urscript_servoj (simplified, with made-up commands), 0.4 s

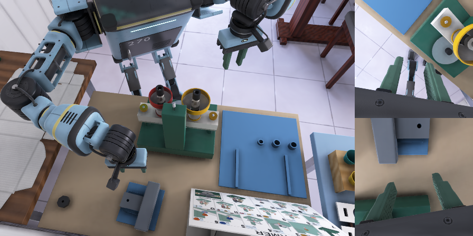R joints 122 38 -88 85 90 -92 70, 587 -231 151, -1 1 -100, -39 -92 0, 58. L joints 149 38 -88 105 116 -102 68, 453 164 346, 0 0 -100, -4 -100 0, 35. Torso joints 336. Base. Camera 859 -180 871, -47 18 -86, 38 93 -1
right: servoj([2.1230, 0.6699, -1.5328, 1.4824, 1.5753, -1.6044, 1.2139])
right: rq_move(119)
left: servoj([2.5984, 0.6678, -1.5324, 1.8335, 2.0187, -1.7818, 1.1812])
left: rq_move(174)
set_torso([0.336])
set_base([0.000, 0.000, 0.0000])

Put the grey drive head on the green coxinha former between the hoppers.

right: servoj([2.0633, 0.4136, -1.5640, 0.9498, 1.5406, -1.5192, 1.1125])
left: servoj([2.5928, 0.6754, -1.5342, 1.8426, 2.0147, -1.7777, 1.1846])
set_torso([0.337])
set_base([0.000, 0.000, 0.0001])
